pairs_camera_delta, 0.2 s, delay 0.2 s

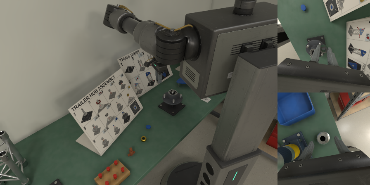R 698 -152 1469, 31 61 72, 57 49 -66, 68. L 118 -76 1164, 4 79 61, -33 -57 75, 23. Base. Camera 885, -4 -78 -62

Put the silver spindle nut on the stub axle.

R: position x=+0 y=+0 z=+1 rotation rx=+0.0 ry=+0.4 rz=+0.3 | L: position x=+84 y=+33 z=+26 rotation rx=+0.4 ry=+3.5 rz=+2.7 grip=-8 | base forward=+0 left=+0 turn_left=+0.0
